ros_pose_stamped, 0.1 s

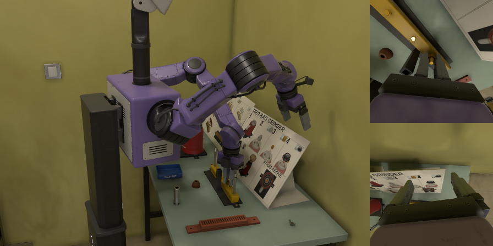R 568 -230 333, 44 1 -90, 3 -100 0, 94. L 372 -106 62, 0 0 -100, 46 -89 0, 18. Base. Camera -346 -1210 814, 40 84 -36, 91 -42 1
right_pose: {position: {x: 0.5676, y: -0.2301, z: 0.3334}, orientation: {x: -0.974, y: -0.015, z: -0.225, w: 0.003}}
right_gripper: {position: 0.0940}
left_pose: {position: {x: 0.3722, y: -0.1056, z: 0.0618}, orientation: {x: 0.971, y: 0.239, z: 0.001, w: 0.002}}
left_gripper: {position: 0.0183}
base: {forward: 0.0000, left: 0.0000, turn_left: 0.000}

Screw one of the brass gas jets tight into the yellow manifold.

right_pose: {position: {x: 0.5674, y: -0.2299, z: 0.3334}, orientation: {x: -0.974, y: -0.015, z: -0.226, w: 0.003}}
left_pose: {position: {x: 0.3724, y: -0.1056, z: 0.0565}, orientation: {x: 0.971, y: 0.239, z: 0.001, w: 0.001}}
left_gripper: {position: 0.0002}
